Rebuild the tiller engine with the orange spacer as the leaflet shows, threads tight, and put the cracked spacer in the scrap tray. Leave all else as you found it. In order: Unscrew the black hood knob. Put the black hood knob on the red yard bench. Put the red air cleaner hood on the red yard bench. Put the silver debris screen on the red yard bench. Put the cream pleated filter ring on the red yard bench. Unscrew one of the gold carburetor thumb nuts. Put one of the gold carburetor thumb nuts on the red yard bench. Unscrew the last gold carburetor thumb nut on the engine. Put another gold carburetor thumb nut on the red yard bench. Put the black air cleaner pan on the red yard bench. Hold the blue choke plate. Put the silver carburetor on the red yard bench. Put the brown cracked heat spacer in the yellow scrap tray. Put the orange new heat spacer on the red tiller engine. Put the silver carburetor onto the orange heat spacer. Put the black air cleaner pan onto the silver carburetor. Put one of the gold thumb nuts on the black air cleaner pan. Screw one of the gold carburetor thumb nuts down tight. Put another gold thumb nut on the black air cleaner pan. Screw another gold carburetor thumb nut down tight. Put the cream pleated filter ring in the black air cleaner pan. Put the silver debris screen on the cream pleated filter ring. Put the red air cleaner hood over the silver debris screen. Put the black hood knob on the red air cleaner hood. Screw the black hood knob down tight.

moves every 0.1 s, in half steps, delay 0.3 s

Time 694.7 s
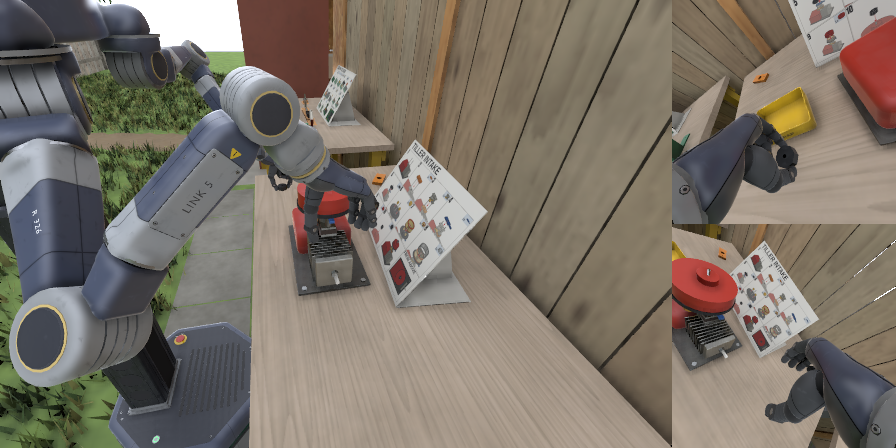C534 R500568352500600500580500560068t515505624i521588625m504588625r487589621l472591609e433567301 L451628503500600500410500456017t515475624i515431625m507455562r490458557l478459551e378528529

L488538518499504498500e487530491
L494528509
L497520502t502487497i501511497r500499499
L498510501t501496499i501504499r500499500
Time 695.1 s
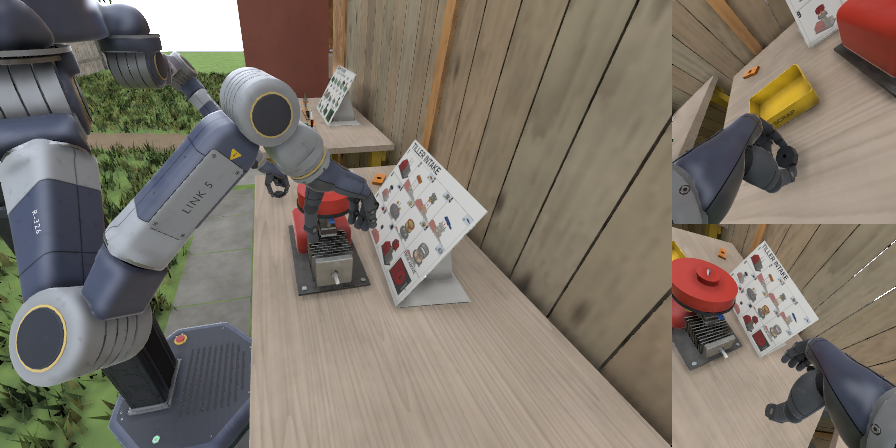C534 R500568352500600500580500560068t515505624i521588625m504588625r487589621l472591609e433567301 L445640513499600500406499466017t515475624i515431625m507455562r490458557l478459551e368535528

L500502500t500501500i500499500r500501500
Lt500502500i500498500r500501500
L499500498t500503500i500497500
Lt500504500i500496500
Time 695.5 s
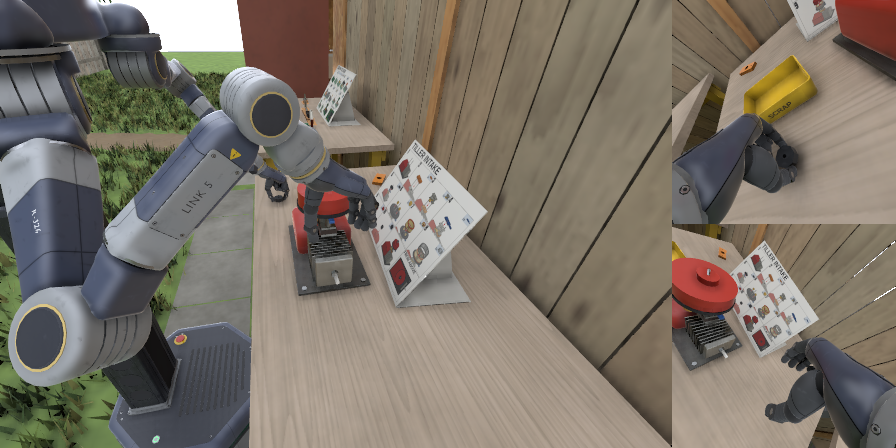C534 R500568352500600500580500560068t515505624i521588625m504588625r487589621l472591609e433567301 L444645514500600499406500467017t515475624i515431625m507455562r490457556l478458551e367540526

Lt500507500i500494500m500501505r500502503l500501503
Lt500506500m500502507r500501506
Lm500502508r500501505l501502506
R498498501 L499496498m500500506l501501503
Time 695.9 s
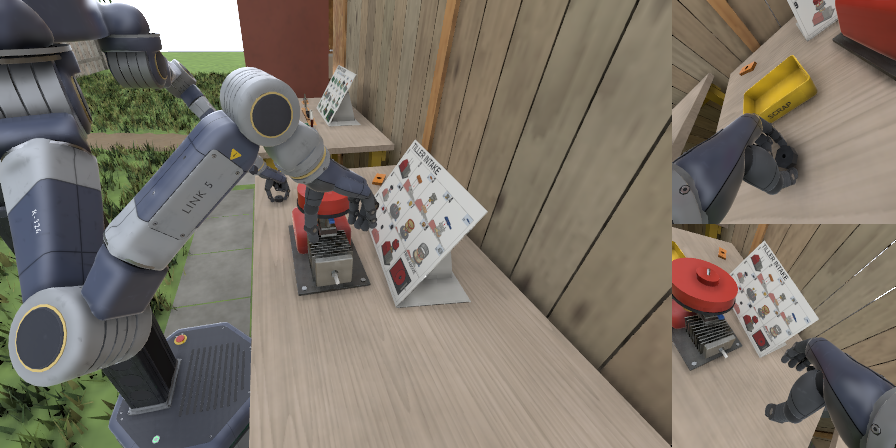C534 R500568352500600500580500560068t515505624i521588625m504588625r487589621l472591609e433567301 L445646514500600500406500467023t515479624i515427625m507455562r490458556l478459551e367540526

R496500512 L497486499i500499500m500499504r500500502
R495500522500502500500 L498476501m500499503r500500502l500500502
R496500517 L498482501l500501502e487496499
Lr500500502l500500502e471524488
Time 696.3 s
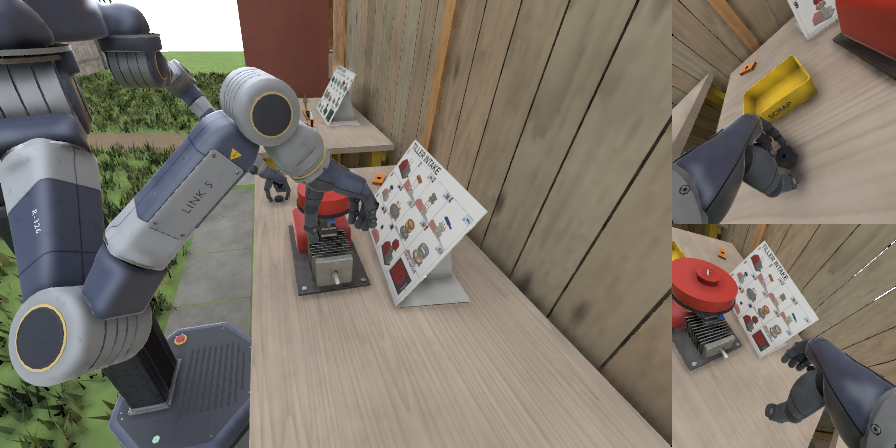C534 R500568352500600500580500560068t515505624i521588625m504588625r487589621l472591609e433567301 L445645514500600500406500467029t514484624i515422625m507457571r490460562l479461556e367540526

R497498499 Lr500500502l500500502e462536482
Le463538479
Le466538477
Le468542473
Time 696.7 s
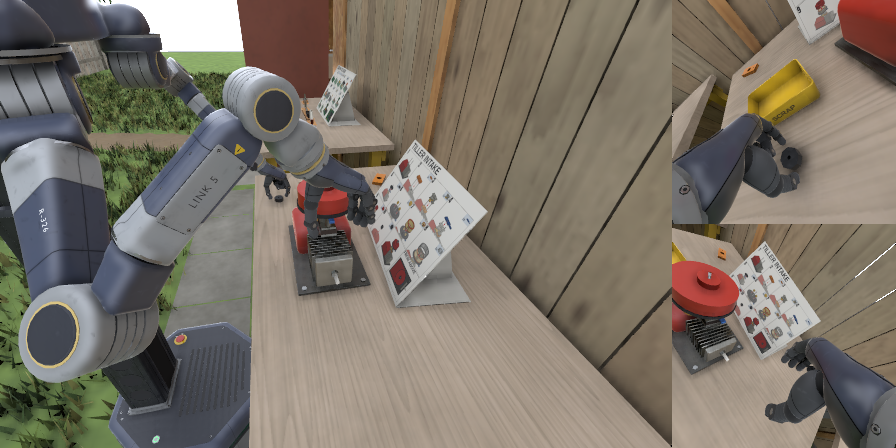C534 R500569356500600500580500559068t515505624i521588625m504588625r487589621l472591609e435567302 L445642514500600500406500467031t515484624i515422625m507456574r490460564l479461558e364540526

Le466544469
Le468546466
R497498507 L499490498t501495500i500505500e474532471
R496500534500504500500 L502464499e488496496
